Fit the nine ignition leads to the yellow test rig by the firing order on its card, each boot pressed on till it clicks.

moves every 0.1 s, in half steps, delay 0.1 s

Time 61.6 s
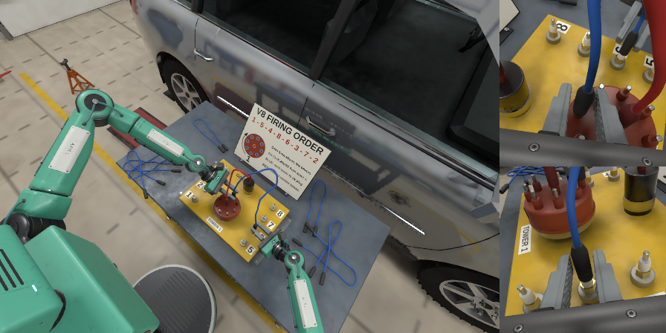C559 R517732323437535570574500567022e553684196 L498721352573558465457499410022e381638388

R504494492 L490494503
R516488479 L476484509
R530482465497502497500 L465470514
R540478454495506494500 L459460516
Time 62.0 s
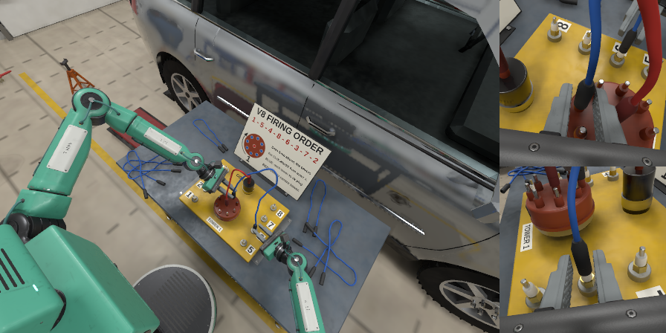C559 R520730321437535570574500567022e553683194 L495719353573558465457499410022e379637389

R555476447484514487510 L462456516e462466495
R572480443471526480500 L469458513e468466493
R586482444461534478500 L479468507e479476494
R592488445455536480500 L490486503
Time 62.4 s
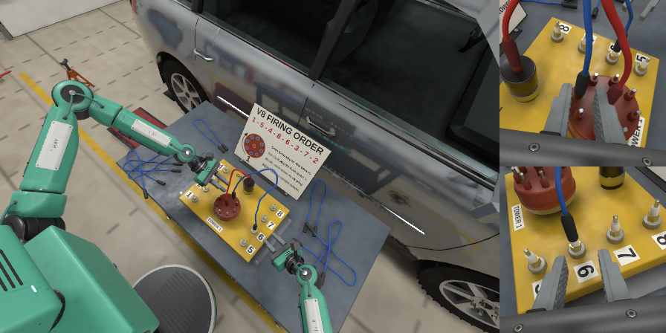C559 R533726309452552570583501556032e552673182 L488710356573558465457499410022e370629388

R594492448452536483500 L497494503
R591498450449534485500e503458500
R590502452449534488500e506464516 Le506502501
R588504453448534491500e510470531
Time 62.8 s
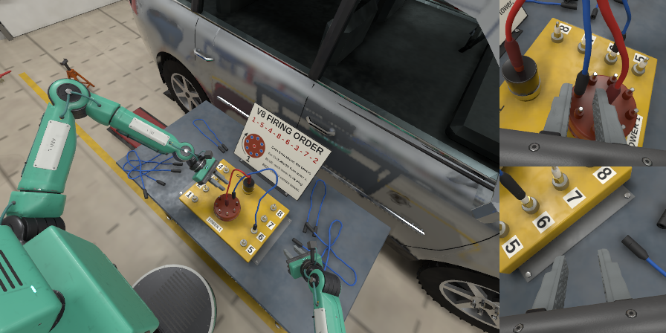C559 R553725298476579556595506532032e551662177 L488709357573558465457499410022e369628387

R585508453448534491500
R581510457447534492500
R573516460448534494500
R569520464447534495500
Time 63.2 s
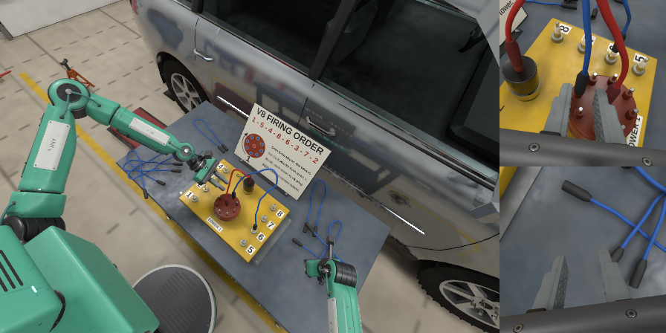C559 R572727288492596527600507505032e553656183 L488709357573558465457499410022e369628387

R562526465446534498500
R551532468446534501500e516492601
R541542471449534504500e511498605
R529552476451534510500
